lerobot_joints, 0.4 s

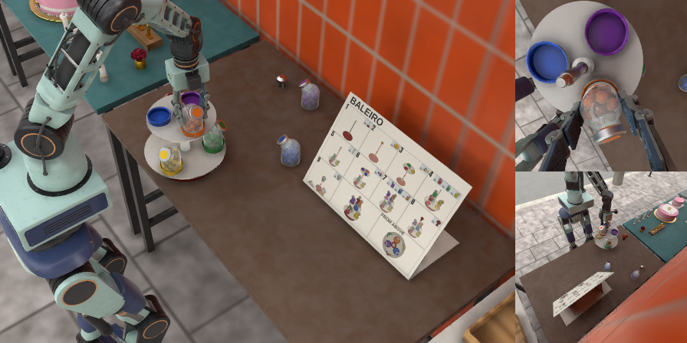R joints 39 28 53 124 -33 42 -45, 415 40 231, 0 1 -100, 99 -16 0, 54. Torso joints 406. Base. Camera -202 -1103 1463, 39 53 -75, 81 -59 0
{"j1.pos": 39.3, "j2.pos": 28.2, "j3.pos": 52.6, "j4.pos": 124.3, "j5.pos": -32.8, "j6.pos": 42.3, "j7.pos": -45.4, "grip.pos": 39, "t1.pos": 406.2, "forward.pos": 0.0, "left.pos": 0.0, "turn_left.pos": 0.0}

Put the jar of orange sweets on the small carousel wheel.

{"j1.pos": 38.7, "j2.pos": 28.7, "j3.pos": 51.8, "j4.pos": 124.5, "j5.pos": -33.4, "j6.pos": 41.6, "j7.pos": -44.7, "grip.pos": 32, "t1.pos": 406.2, "forward.pos": 0.0, "left.pos": 0.0, "turn_left.pos": 0.0}
